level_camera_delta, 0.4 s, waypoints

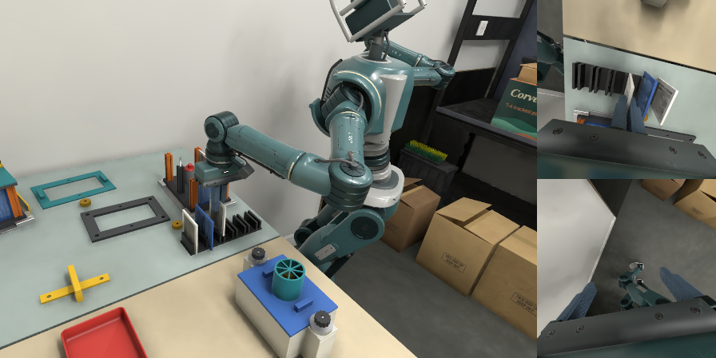R 455 396 1565, 0 100 0, 97 0 -23, 110. L -73 509 744, -1 100 -1, -80 -1 -60, 4. Base. Camera 613, 5 49 87, 99 -11 0

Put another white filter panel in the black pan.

L460410541501500499496 B500500500
